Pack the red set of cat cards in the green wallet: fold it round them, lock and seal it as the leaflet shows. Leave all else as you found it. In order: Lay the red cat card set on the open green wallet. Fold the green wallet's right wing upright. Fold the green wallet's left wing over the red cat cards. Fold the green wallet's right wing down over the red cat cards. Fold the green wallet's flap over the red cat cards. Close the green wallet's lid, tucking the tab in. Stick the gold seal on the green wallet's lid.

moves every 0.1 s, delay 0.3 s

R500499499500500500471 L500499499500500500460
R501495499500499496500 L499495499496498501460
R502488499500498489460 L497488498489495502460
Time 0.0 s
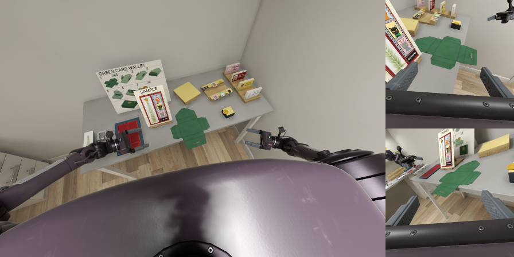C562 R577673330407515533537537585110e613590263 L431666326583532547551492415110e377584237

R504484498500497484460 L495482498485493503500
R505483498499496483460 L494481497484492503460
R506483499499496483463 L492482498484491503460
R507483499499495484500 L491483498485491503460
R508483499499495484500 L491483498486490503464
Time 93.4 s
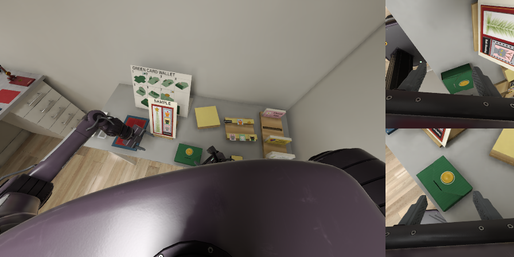C562 R510667297457577548575500567080e613592246 L434676320545589501552473581080e387594250

hold
hold
hold
hold
hold
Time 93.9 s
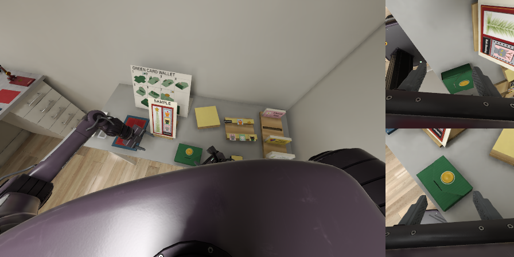C562 R510668297457577548575500567080e613592246 L434676320545589501552473581080e387594250

done
